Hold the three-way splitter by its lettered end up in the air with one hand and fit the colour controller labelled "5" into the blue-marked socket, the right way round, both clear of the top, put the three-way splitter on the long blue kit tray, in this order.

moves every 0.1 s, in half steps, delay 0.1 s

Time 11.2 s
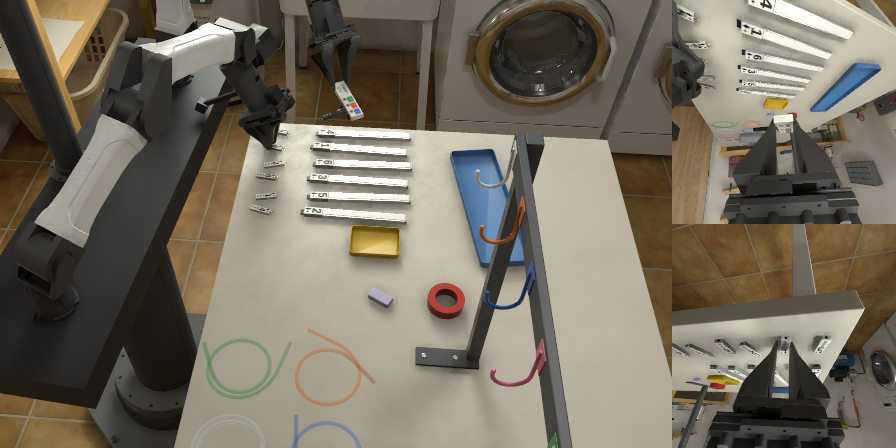C550 R468744505545588484532501595016 L504706502531578446591491540024

hold
R501504498500500500497
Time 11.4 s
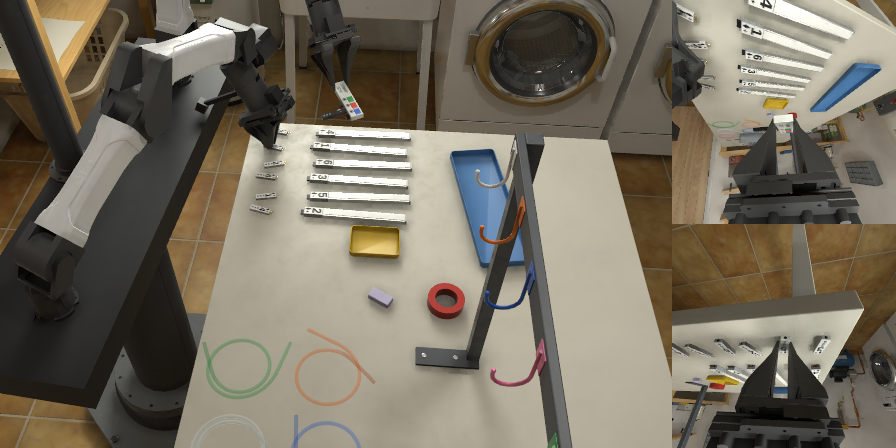C550 R468744506546588484532500595013 L504706502531578446591491540024

hold
R501502498500500500494 L501488498497502497490
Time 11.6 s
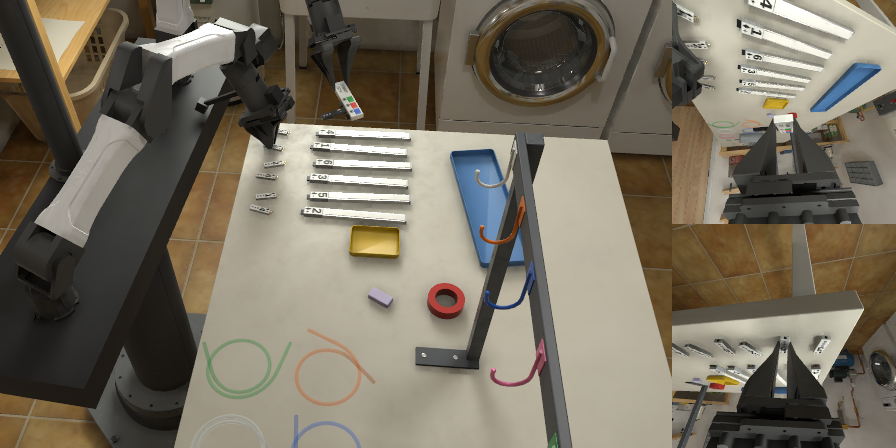C550 R468744506546588484532500595011 L504706502531578446591491540024

R501490494498502500494 L501488498497502497490
R499472488500500500495 L501490498500502498490
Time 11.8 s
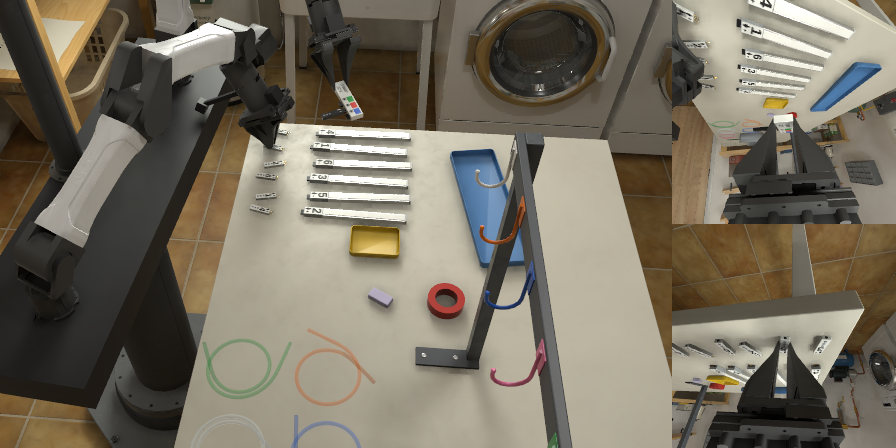C550 R468744506546588484532500595011 L504705502531578446591491539023

R497446478502492500500 L501492498500500498500
R497428470503484497500
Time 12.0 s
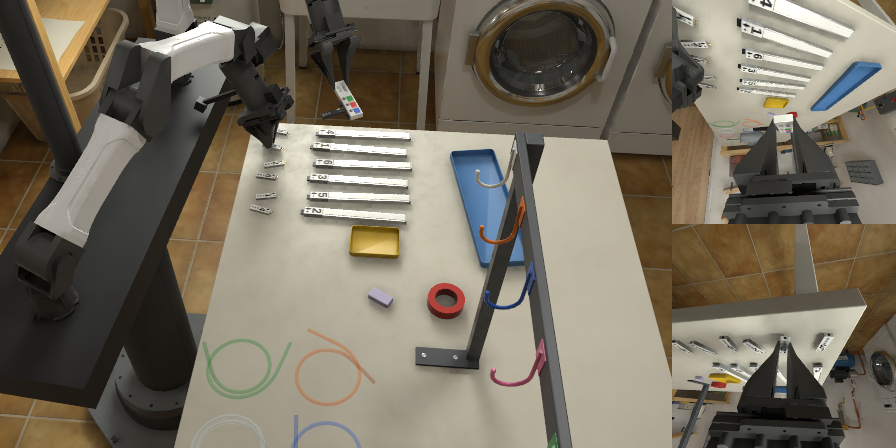C550 R468742504545588484532501595011 L503705502531578446592491539023

R496424464505474497500
R497434460507468494500 L501494498
